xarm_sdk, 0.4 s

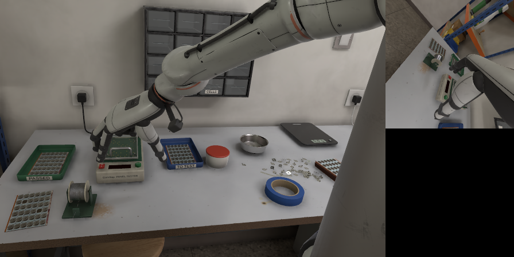R 493 314 132, 33 -7 -94, 18 98 -1, 136, tips 21 -16 175, 33 148 177, 9 149 178, -14 57 94, -30 56 85. Camera -172 303 515, 89 -20 -41, -19 -98 7
arm.set_servo_cartesian([492.8, 314.5, 132.1, -179.5, 19.7, 169.7])
arm.set_gripper_position(850)
arm.move_thumb(21.3, -15.6, 175.2)
arm.move_index(33.5, 148.2, 177.2)
arm.move_middle(9.1, 149.2, 178.2)
arm.move_ring(-14.2, 56.9, 93.6)
arm.move_little(-30.2, 55.8, 84.6)

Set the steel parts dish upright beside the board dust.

arm.set_servo_cartesian([537.7, 220.3, 132.0, -179.0, 20.5, 164.5])
arm.move_thumb(21.4, -14.9, 175.6)
arm.move_index(33.3, 148.9, 177.4)
arm.move_middle(9.1, 149.3, 178.2)
arm.move_ring(-14.3, 56.9, 93.5)
arm.move_little(-29.8, 55.8, 84.7)
